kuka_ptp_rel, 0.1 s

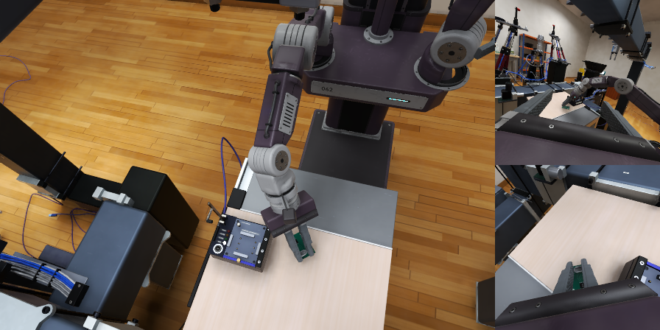R joints -2 55 59 33 44 -61, 664 -72 32, 41 39 -83, 69 -73 0, 19. L joints 75 -3 133 66 111 44, 301 222 315, 69 -72 -7, -73 -69 -1, 110. Torso joints 475. Camera 861 -53 798, -44 -25 -86, -30 95 -12

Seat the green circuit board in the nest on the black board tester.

R: PTP_REL {A1 0.65, A2 2.18, A3 -3.97, A4 0.27, A5 3.54, A6 -2.45}
R: GRIP(11.1)
